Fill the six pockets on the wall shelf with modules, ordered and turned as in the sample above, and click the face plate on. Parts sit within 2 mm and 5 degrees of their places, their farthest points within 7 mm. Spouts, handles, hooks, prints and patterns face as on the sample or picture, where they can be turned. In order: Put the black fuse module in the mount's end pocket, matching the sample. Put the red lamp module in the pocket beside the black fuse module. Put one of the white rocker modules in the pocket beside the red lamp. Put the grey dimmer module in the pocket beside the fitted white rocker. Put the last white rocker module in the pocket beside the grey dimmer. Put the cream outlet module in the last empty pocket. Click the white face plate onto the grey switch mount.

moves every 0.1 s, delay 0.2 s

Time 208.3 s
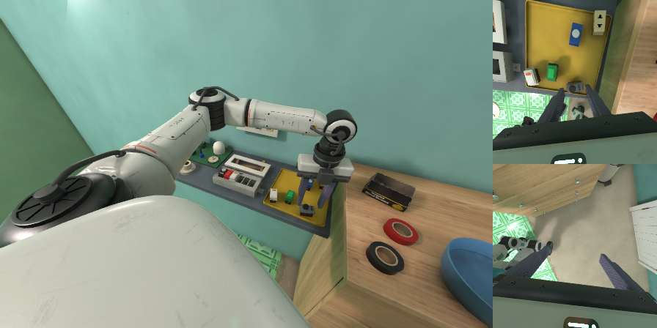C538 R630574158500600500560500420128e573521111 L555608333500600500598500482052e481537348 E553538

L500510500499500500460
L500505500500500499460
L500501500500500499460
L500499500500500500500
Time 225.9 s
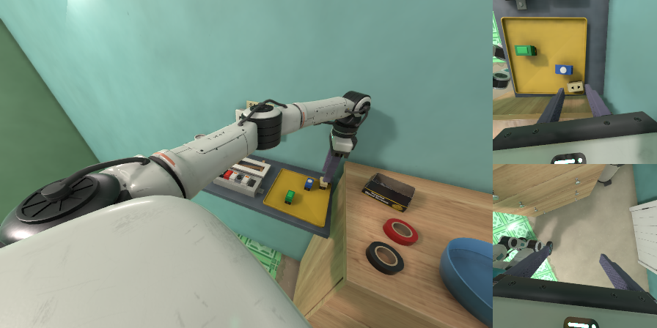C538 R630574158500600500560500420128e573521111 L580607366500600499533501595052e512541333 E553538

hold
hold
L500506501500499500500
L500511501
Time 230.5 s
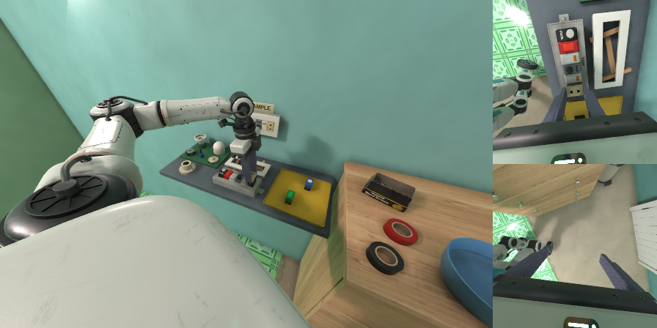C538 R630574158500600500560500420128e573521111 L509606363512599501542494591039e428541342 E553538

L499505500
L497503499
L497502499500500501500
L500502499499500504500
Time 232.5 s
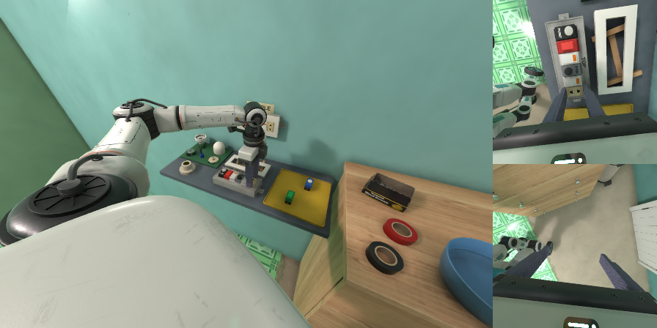C538 R630574158500600500560500420128e573521111 L510613364500600500543500590039e437544346 E553538

L500502501
hold
hold
hold
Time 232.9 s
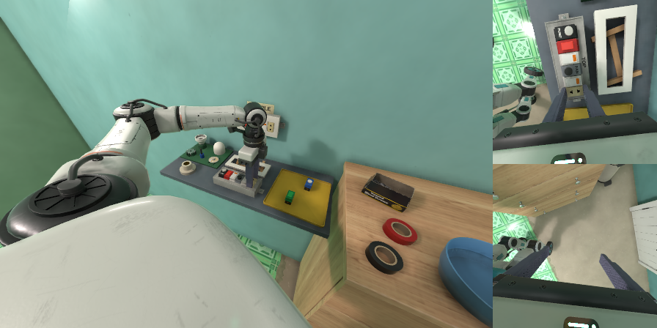C538 R630574158500600500560500420128e573521111 L510613364500600500543500590039e437544346 E553538

hold
hold
L500500500
hold
hold
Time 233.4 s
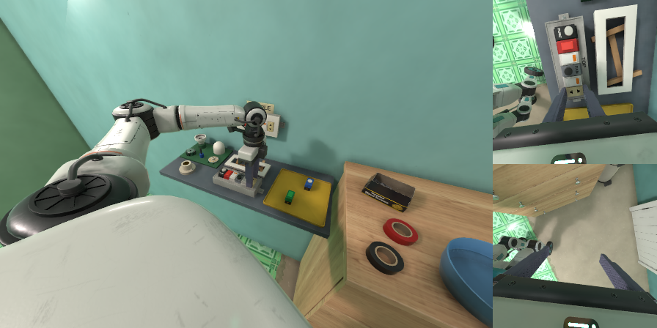C538 R630574158500600500560500420128e573521111 L510613364500600500543500590039e437544346 E553538

hold
L500500501500500500510
hold
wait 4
L500499499
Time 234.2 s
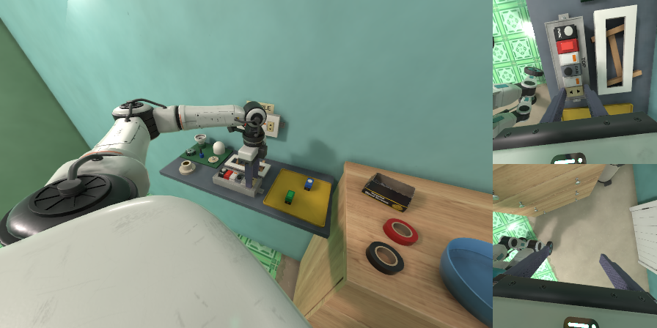C538 R630574158500600500560500420128e573521111 L509613364500600500543500590049e437544345 E553538

L500489499
L500478503
L497475519502500499500
L494479538504501498540
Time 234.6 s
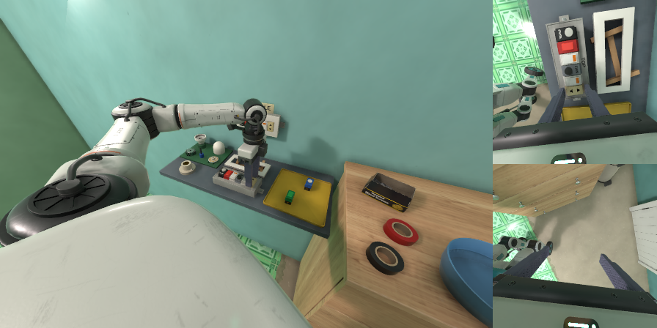C538 R630574158500600500560500420128e573521111 L509610364500600500543500590049e437544345 E553538

L491489554506501497540
L490499561507501497540
L492512550506501497540
L496521532504501498540
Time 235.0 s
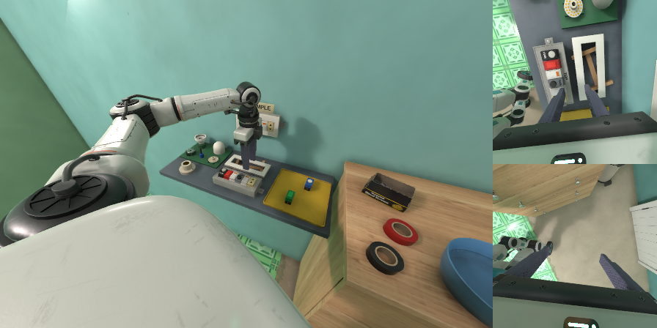C538 R630574158500600500560500420128e573521111 L507603382504600506544493590049e437542345 E553538

L499519516503501500533
L500513506502500500500
L500507502
L500504500
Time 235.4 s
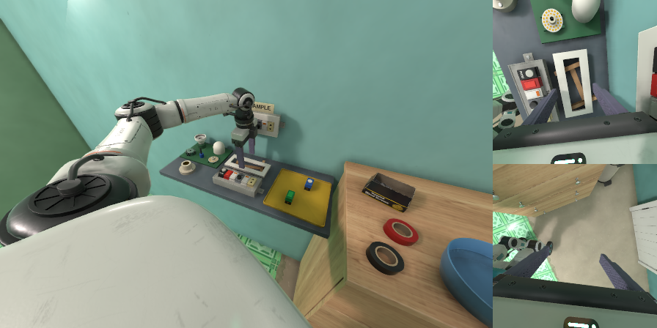C538 R630574158500600500560500420128e573521111 L505610394506599511545488589089e438544346 E553538

hold
hold
hold
hold
hold
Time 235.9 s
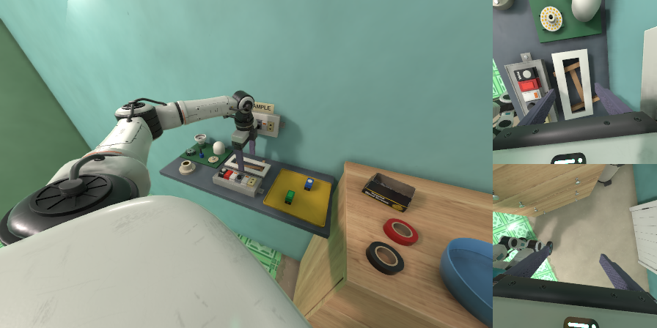C538 R630574158500600500560500420128e573521111 L505611394506599512544487589099e438544346 E553538

L500506501
L501512501
L501515502
L501514502
L501510501500501500500
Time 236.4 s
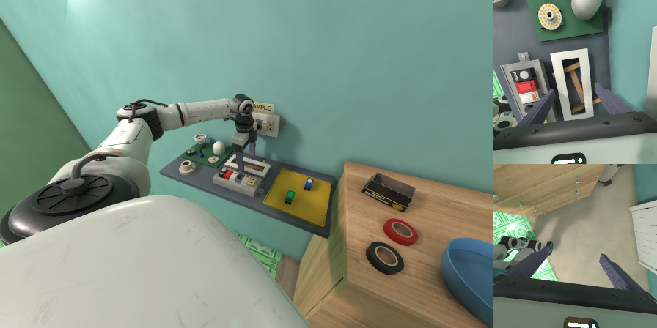C538 R630574158500600500560500420128e573521111 L505614395506599512544487589099e438545346 E553538

L501506500
L500503500
hold
hold
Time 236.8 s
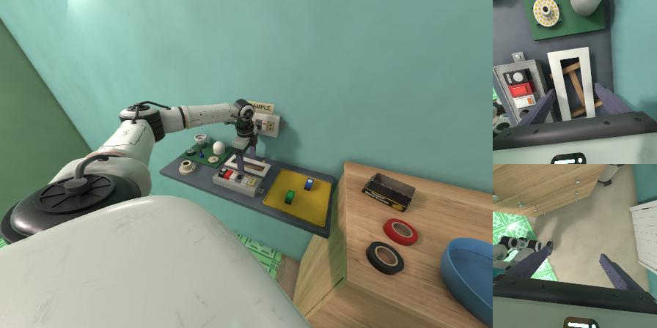C538 R630574158500600500560500420128e573521111 L506618395506599511545487588099e439546346 E553538

L500500500500500500460
L500500500500500500460
L500500500500500500460
hold
L500500500500500500460
L500500500500500500490
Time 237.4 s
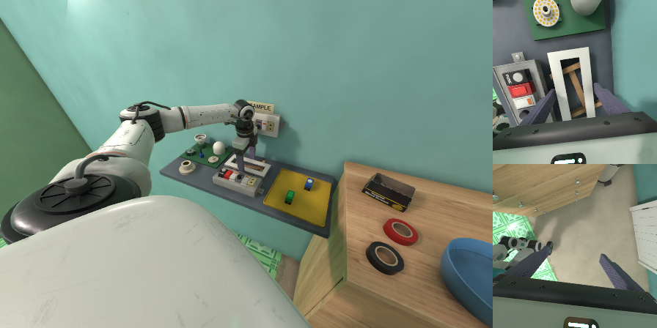C538 R630574158500600500560500420128e573521111 L506618395506599511545487588088e439546346 E553538

L500498500500500500490
L500490500500500500490
L500480500
L499472497
L497469492500499500500
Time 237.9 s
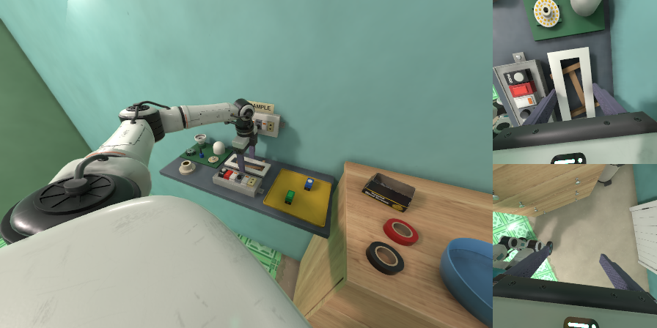C538 R630574158500600500560500420128e573521111 L506617395506599512545487588087e439545346 E553538

L490478477501499499500
L484489463502499499500
L481497455502499499500
L481503455502499499500
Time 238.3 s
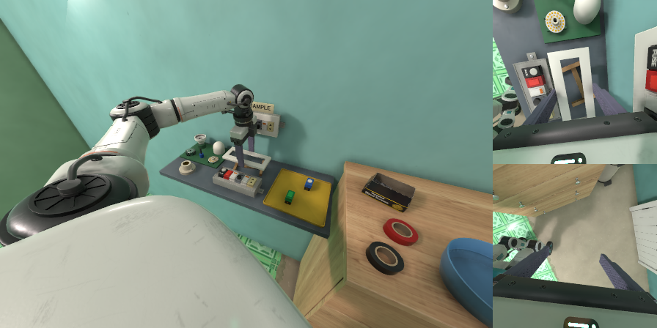C538 R630574158500600500560500420128e573521111 L503605390506599513544486589087e434543344 E553538

L485509466501499499500
L491514479
L496513490
L499509497500500500500
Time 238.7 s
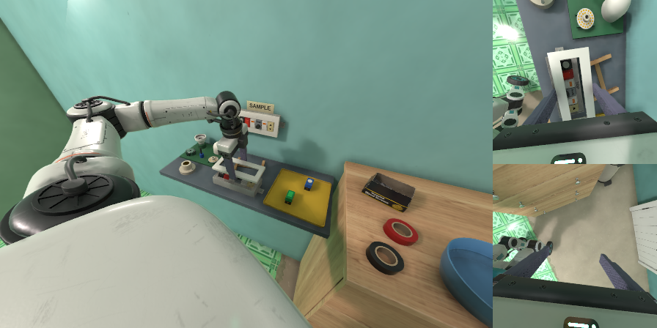C538 R630574158500600500560500420128e573521111 L496606373508598517542481589087e420540337 E553538

L500505500
L500502500
L500501500
hold
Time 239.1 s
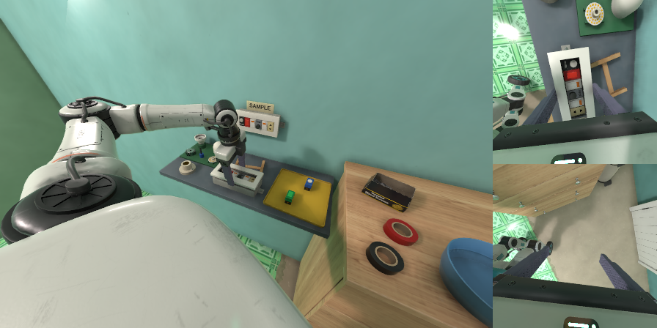C538 R630574158500600500560500420128e573521111 L495610371508598517542481589087e418540336 E553538

hold
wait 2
L500501500
L500503500501500499500
L500504500
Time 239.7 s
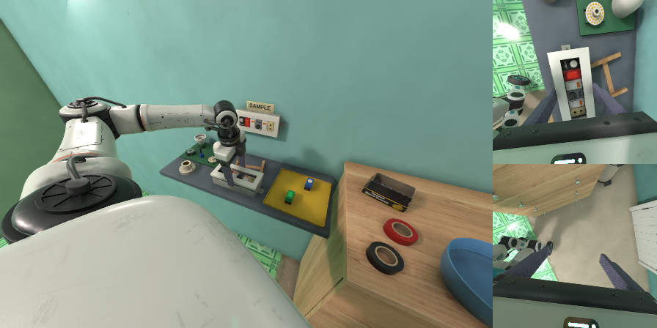C538 R630574158500600500560500420128e573521111 L495610371508598517542481589087e418540336 E553538

L500504500
L500504500
L500504500
L500503500
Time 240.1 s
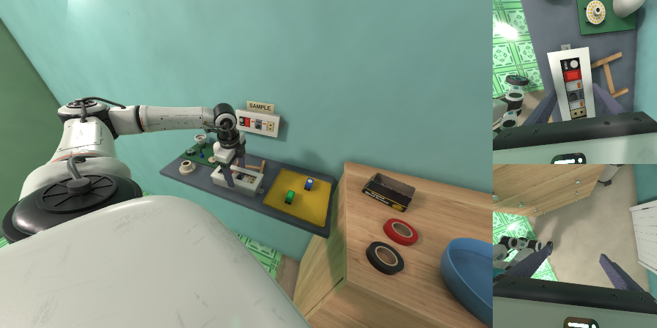C538 R630574158500600500560500420128e573521111 L495612371509598518542480589087e418540335 E553538

L501501501
L501501502499500500500
L500502501498500501500
L500503500497500502500
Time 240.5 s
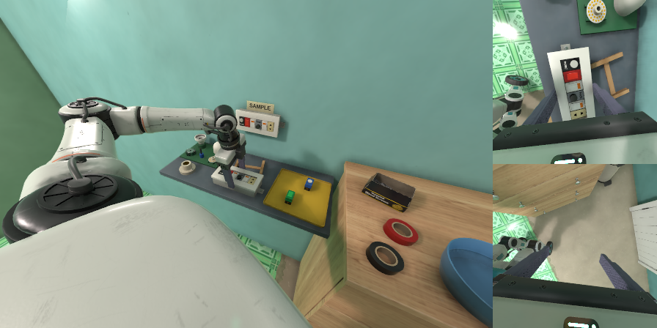C538 R630574158500600500560500420128e573521111 L495613371509598518542480589087e418540335 E553538

L500503499496500501500
L500504499497500501500
L500505500
L500505500
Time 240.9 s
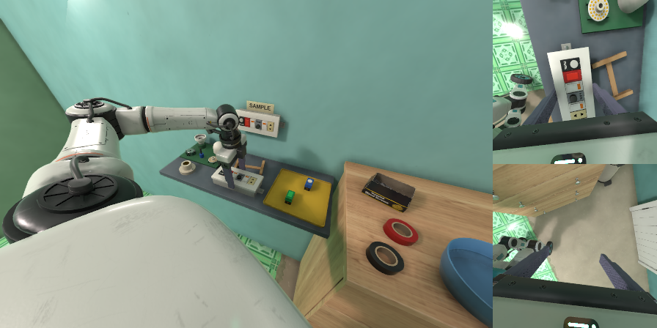C538 R630574158500600500560500420128e573521111 L495614371507599512542486590087e420541337 E553538

L500507501
L500509501
L500511501
L500513501
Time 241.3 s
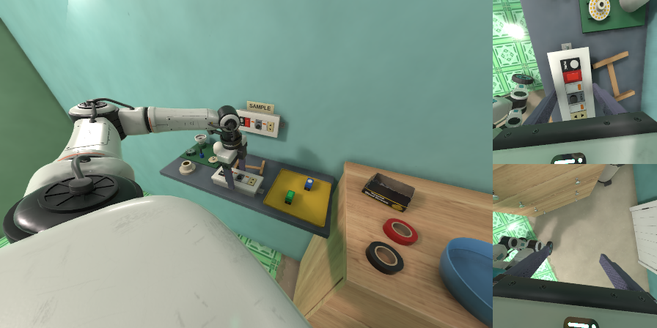C538 R630574158500600500560500420128e573521111 L495615371506599512542487590087e421541338 E553538

L500516501
L500518501
L500520501
L500502502500500500500
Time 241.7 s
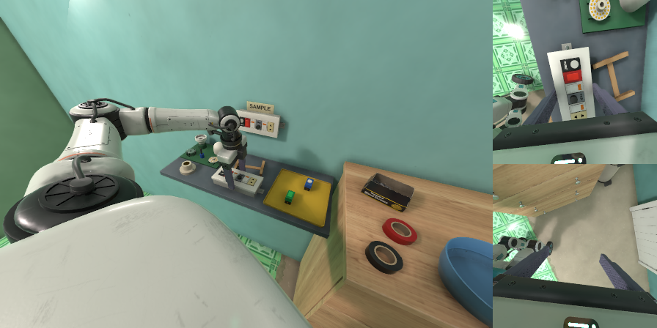C538 R630574158500600500560500420128e573521112 L495616372506599513542486590087e421541338 E553538

L500501501498500501500
hold
hold
hold
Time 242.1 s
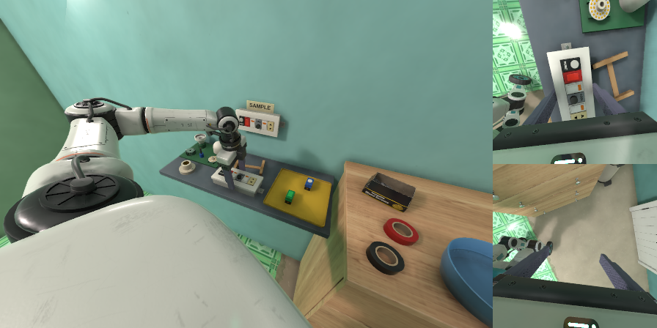C538 R630574158500600500560500420128e573521111 L495616371507599514542484589087e420540337 E553538

hold
L500500500500500500500
hold
hold
hold
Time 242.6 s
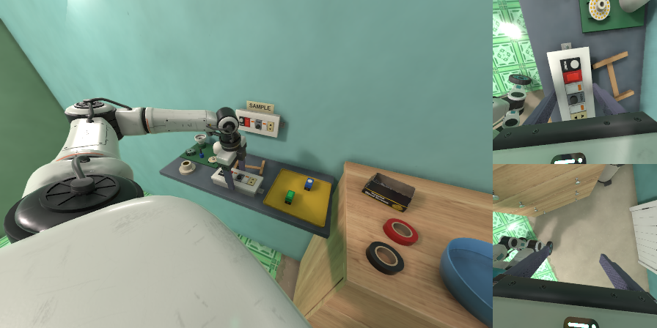C538 R630574158500600500560500420128e573521111 L495616371507599514542484589087e420541336 E553538

hold
L500500500500500500517
hold
hold
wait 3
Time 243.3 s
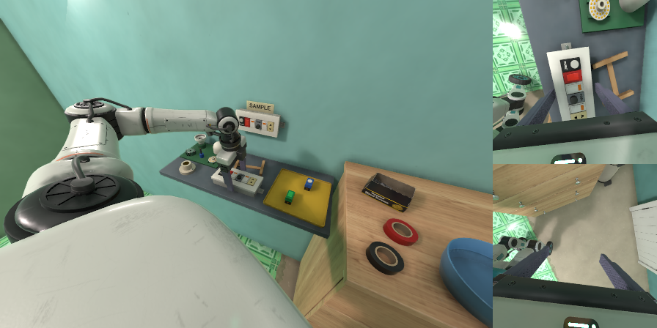C538 R630574158500600500560500420128e573521111 L495616371507599514542484589104e420540337 E553538

L500495499499500501500
L499485498498500501500
L498472495
L495462492
L493459487
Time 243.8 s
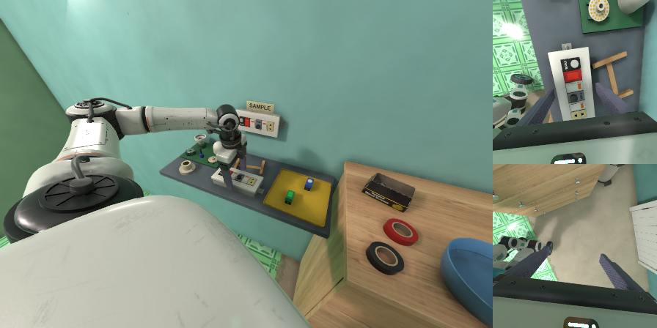C538 R630574158500600500560500420128e573521111 L495613370507599513542486590104e420540337 E553538

L491461480
L490469478
L491480481
L494489487
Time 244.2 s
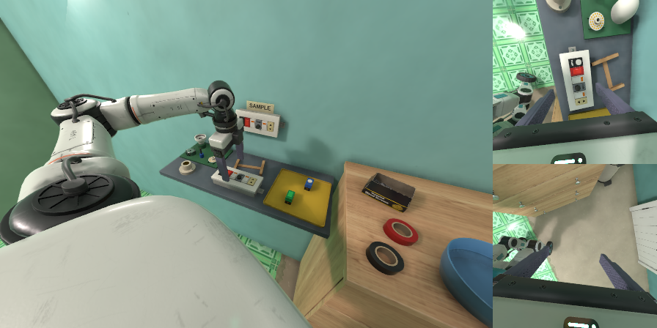C538 R630574158500600500560500420128e573521111 L492596365507599513542485590104e416539334 E553538

hold
hold
hold
hold
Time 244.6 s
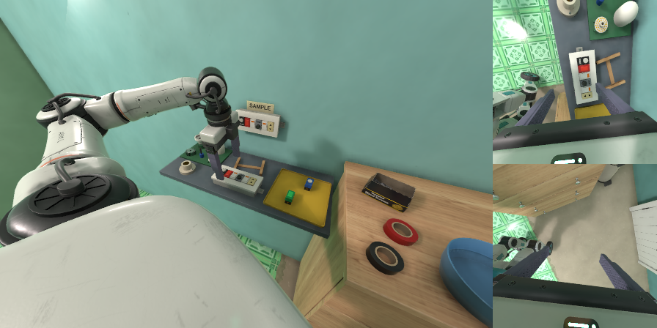C538 R630574158500600500560500420128e573521111 L489590359507599513542485590104e413538332 E553538

hold
hold
hold
hold
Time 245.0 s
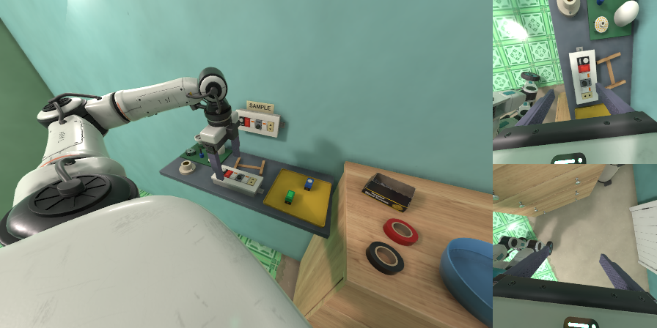C538 R630574158500600500560500420128e573521111 L489590359507599513542486590104e414538332 E553538

hold
hold
hold
hold
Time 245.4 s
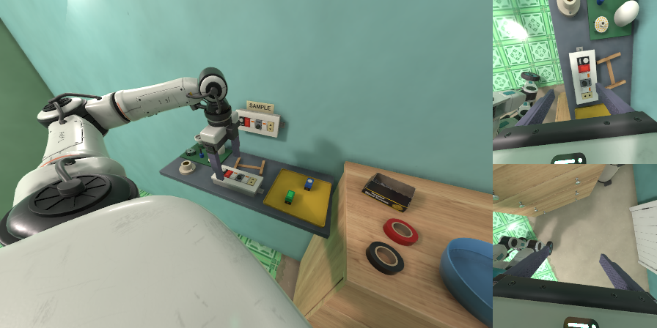C538 R630574158500600500560500420128e573521111 L489590359507599513542486590104e414538332 E553538

done
